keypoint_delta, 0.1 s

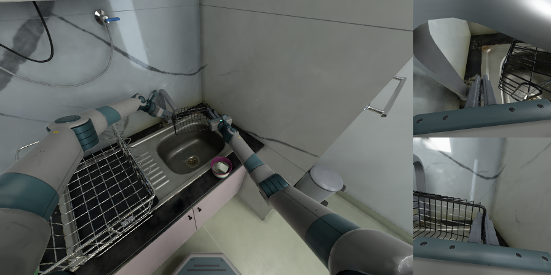R 18 557 782, -43 0 91, 91 0 43, 5. L -225 596 781, 47 70 54, 74 2 -67, 8. Base. Head 0 46. Camera 1530, 0 72 69, 100 0 0

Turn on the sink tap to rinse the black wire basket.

R500500501505500502495501497 L500502503510498493494498506 B500500500 E499500
